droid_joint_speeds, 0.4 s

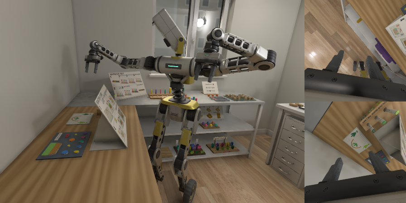R joints 115 103 -84 84 -89 105 -32, 296 -615 334, 30 8 -95, -24 97 0, 69. L joints 135 75 -99 129 -73 95 -134, 346 269 383, 34 -6 -94, -17 -99 0, 60. Torso joints 417. Base. Camera 1133 479 495, -81 -50 -29, -54 84 4

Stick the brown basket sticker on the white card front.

[-0.01, -0.01, -0.01, 0.00, 0.00, -0.01, 0.00, 0.37, 0.00, 0.01, 0.00, 0.00, 0.00, 0.00, -0.01, 0.46, 0.000, -0.011, 0.000, 0.471]
